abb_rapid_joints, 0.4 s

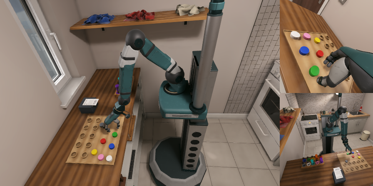R joints -26 34 134 -24 0, 457 208 66, 0 0 -100, 90 44 0, 44, tips 15 17 124, 21 76 125, 4 76 125. Torso joints 727. Base. Camera 118 817 870, 16 -76 -62, -99 -13 -10
MoveAbsJ [-25.8,33.7,133.6,-24.4,-0.4], vmax, fine, tool0;
g_MoveTo 43.8;
Set_thumb [14.5,17.4,124.0];
Set_index [21.2,76.3,125.2];
Set_middle [4.0,76.2,125.1];
Set_torso [726.7];
Set_base [0.0,0.0,0.0];

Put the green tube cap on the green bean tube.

MoveAbsJ [-27.2,36.2,132.4,-25.6,0.0], vmax, fine, tool0;
g_MoveTo 43.5;
Set_thumb [14.7,18.1,124.0];
Set_index [21.1,75.6,125.1];
Set_middle [4.1,76.3,125.0];
